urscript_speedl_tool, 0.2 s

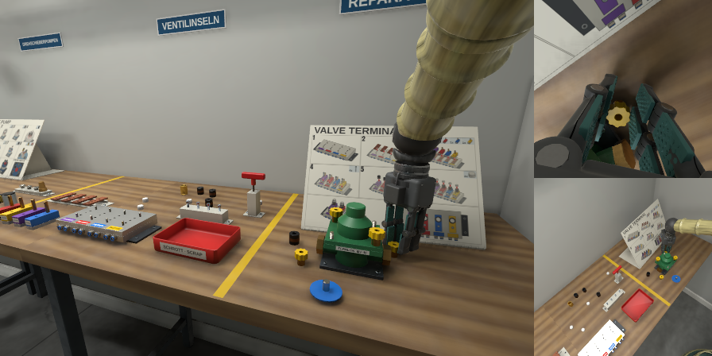R 291 285 524, -1 100 0, 43 0 -90, 27. Base. Camera 321, 0 26 96, 100 1 0

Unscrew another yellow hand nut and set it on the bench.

speedl(in_tool([-0.001, 0.002, 0.000, 0.00, 0.00, 0.00]), a=5)
rq_move(160)
set_base([0.000, 0.000, 0.00])
